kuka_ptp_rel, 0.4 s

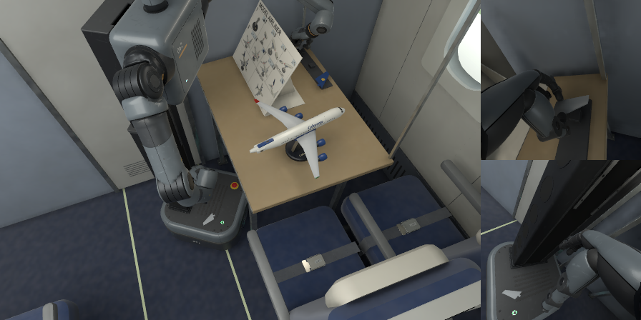R joints 23 35 -112 68 -64 23 50, 76 -109 646, -2 1 -100, -72 69 2, 96, tips 17 -12 122, 29 104 124, 6 104 125, -13 40 67. L joints 44 75 -82 57 -97 85 -19, 386 590 906, 2 15 -99, 96 -29 -2, 12, tips 17 -26 108, 26 -64 109, 6 -45 65, -13 -41 58. Torso joints 814. Base. Camera 530 -736 1939, -20 51 -84, 96 27 -6

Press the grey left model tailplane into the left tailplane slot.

R: PTP_REL {A1 -3.29, A2 7.31, A3 5.57, A4 6.40, A5 2.27, A6 3.48, A7 -12.85}
R: GRIP(77.1)
R: SET_thumb({thumb_x 0.2, thumb_y 11.4, thumb_z 1.8})
R: SET_index({index_x -1.3, index_y -16.7, index_z 0.8})
R: SET_middle({middle_x 0.0, middle_y -12.8, middle_z 0.0})
L: PTP_REL {A1 1.70, A2 -0.68, A3 1.47, A4 0.64, A5 2.33, A6 3.16, A7 4.82}
L: GRIP(10.5)
L: SET_thumb({thumb_x 1.0, thumb_y 1.0, thumb_z 0.2})
L: SET_index({index_x 0.0, index_y -2.0, index_z 0.7})
L: SET_middle({middle_x 0.0, middle_y 0.6, middle_z 2.0})
L: SET_ring({ring_x -0.1, ring_y -0.5, ring_z 1.7})
